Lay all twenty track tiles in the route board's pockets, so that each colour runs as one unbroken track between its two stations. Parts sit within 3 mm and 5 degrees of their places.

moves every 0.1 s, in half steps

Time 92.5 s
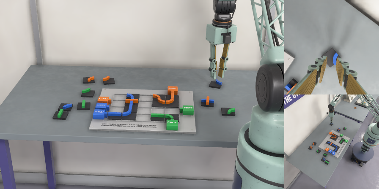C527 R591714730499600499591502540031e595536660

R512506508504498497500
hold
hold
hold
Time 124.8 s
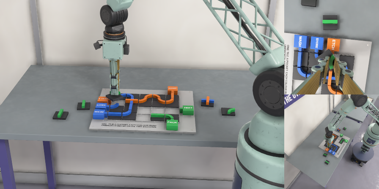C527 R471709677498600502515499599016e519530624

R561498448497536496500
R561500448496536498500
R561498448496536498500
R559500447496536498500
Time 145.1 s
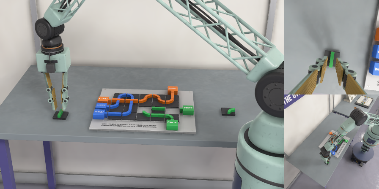C527 R411715655502600500600498491028e484552608

hold
R500522500
R502540501
R500540500
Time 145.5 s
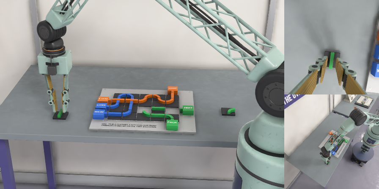C527 R412720655501600500600499491028e484554609

R500518500
R500502500
hold
hold
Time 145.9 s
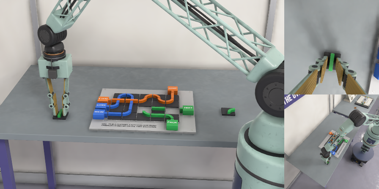C527 R412722656500600500600500491028e483556609

R500500500500498500472
hold
R500500500500500500500
hold
hold
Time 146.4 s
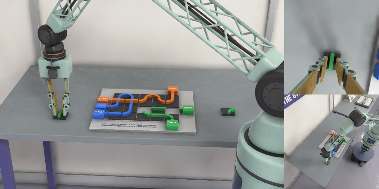C527 R412722655500600500600500492028e483556609

hold
hold
hold
hold
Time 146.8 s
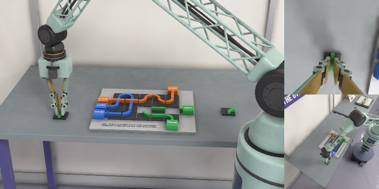C527 R412722655500600500600500492011e483556609

hold
R500466500
R506434501500502500500
R538430501500516500500
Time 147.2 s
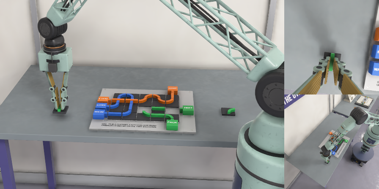C527 R413713656500600501599501490011e486551608

R571458503500532500500
R596482502498538499500
R604492504498538499500
R604500504497538496500
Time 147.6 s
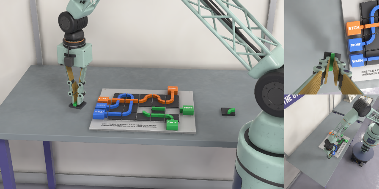C527 R431709656498600501594502466011e497538609

R605500502498538495500
R605500502498536495500
R604500504497536496500
R604500504497538496500
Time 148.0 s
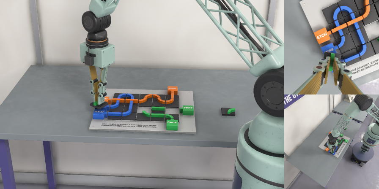C527 R456709657498600500578502438011e508529611

R605500502498538495500
R605500502498538495500
R604500504500538496500
R604500504499538497500
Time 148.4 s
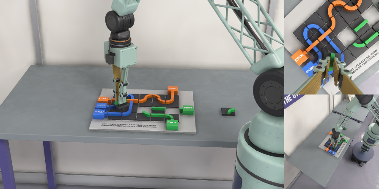C527 R479709657498600500557501418011e520523615

R604500504499538497500
R605500502498536495500
R605500502498536495500
R604500504500538496500
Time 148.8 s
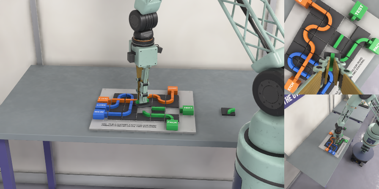C527 R501709658499600500532501405011e532518619

R604502504499538497500
R602500503499538497500
R602500503500538496500
R591508502498534495500
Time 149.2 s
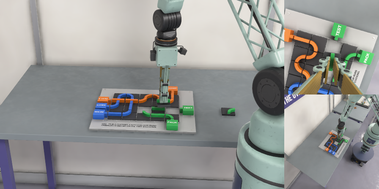C527 R524709659498600501503501400011e545514623

R572518504498528495500
R539514502500518496500
R513504500
hold
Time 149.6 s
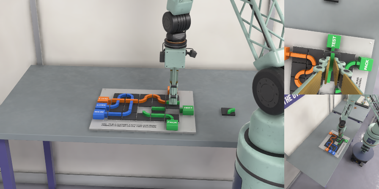C527 R531711659500600501492500400011e550515626

hold
hold
hold
R497522501
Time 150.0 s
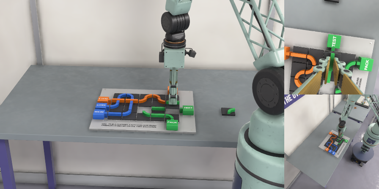C527 R531712659500600501492501400011e549515626

R497540501
R498540504
R500522500
R500512500
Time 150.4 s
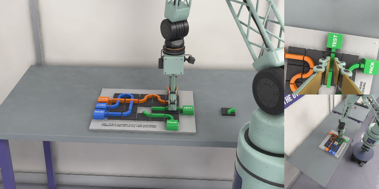C527 R531719659500600500492500400011e546520632

R500506500500500500514
R500502500500500500509
hold
hold
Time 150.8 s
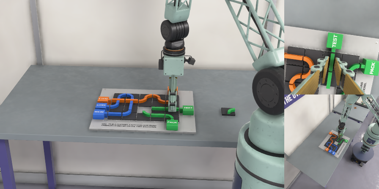C527 R531720659500600500492500400020e546521632

hold
hold
R500474500
R506452501500496500500
R541458499500484500500
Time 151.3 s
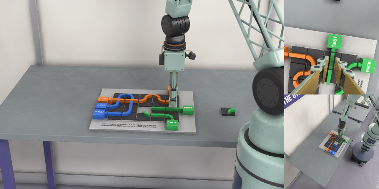C527 R532713659500600501495501400020e548517628

R576484501498472499511
R597498503497468501500
R604498500498466499500
R606500501501466498500
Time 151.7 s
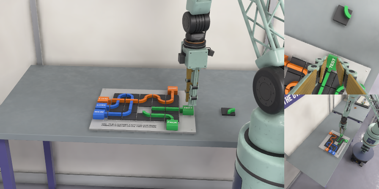C527 R553712659499600500520500402031e562513631

R605500498501466498500
R605500498499466497500
R606500501500466496500
R605500498500466496500
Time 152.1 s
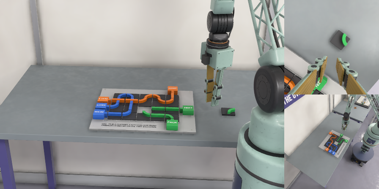C527 R573712659499600501541501409031e579512634

R602502499499464497500
R589512501499464497500
R572522499500470496500
R541518499500482496500
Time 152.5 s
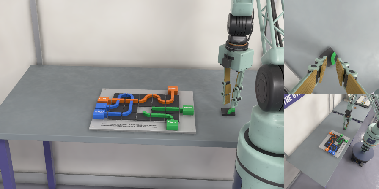C527 R592714659499600501561501421031e594513638

R513506500499492497500
hold
R500500500
R500504500
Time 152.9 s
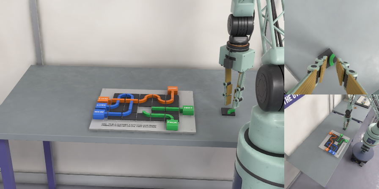C527 R594715659500600500564500423031e595514639

R500522500
R501540498
R501536498
R500516500
